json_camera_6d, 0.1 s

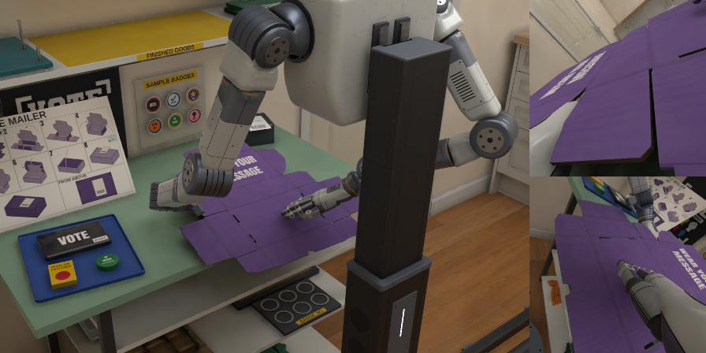R 152 140 1748, -14 88 45, -98 -19 6, 29, tips 55 104 74, 26 143 98, 4 153 102, -18 144 98, -40 120 88. L -159 125 1865, 20 70 69, -55 66 -51, 29, tips 55 -104 74, 27 -143 97, 5 -153 102, -18 -145 97, -40 -121 88. Base. Camera 1766, 0 -88 -47
{"right": {"position": [0.152, 0.140, 1.748], "rotation": [-0.135, 0.438, -0.889, -0.981, -0.186, 0.057], "gripper": 0.029, "thumb": [0.055, 0.104, 0.074], "index": [0.026, 0.143, 0.098], "middle": [0.004, 0.153, 0.102], "ring": [-0.018, 0.144, 0.098], "little": [-0.040, 0.120, 0.088]}, "left": {"position": [-0.159, 0.125, 1.865], "rotation": [0.809, 0.277, -0.519, -0.553, 0.658, -0.511], "gripper": 0.029, "thumb": [0.055, -0.104, 0.074], "index": [0.027, -0.143, 0.097], "middle": [0.005, -0.153, 0.102], "ring": [-0.018, -0.145, 0.097], "little": [-0.040, -0.121, 0.088]}, "base": [0.000, 0.000, 0.000]}

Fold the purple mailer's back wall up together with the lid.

{"right": {"position": [0.127, 0.129, 1.777], "rotation": [-0.133, 0.418, -0.898, -0.978, -0.203, 0.051], "gripper": 0.029, "thumb": [0.056, 0.104, 0.074], "index": [0.027, 0.145, 0.096], "middle": [0.004, 0.153, 0.102], "ring": [-0.018, 0.144, 0.098], "little": [-0.040, 0.123, 0.085]}, "left": {"position": [-0.159, 0.125, 1.865], "rotation": [0.809, 0.276, -0.519, -0.552, 0.659, -0.511], "gripper": 0.029, "thumb": [0.055, -0.104, 0.074], "index": [0.027, -0.143, 0.097], "middle": [0.004, -0.153, 0.103], "ring": [-0.018, -0.144, 0.098], "little": [-0.040, -0.123, 0.085]}, "base": [0.000, 0.000, 0.000]}
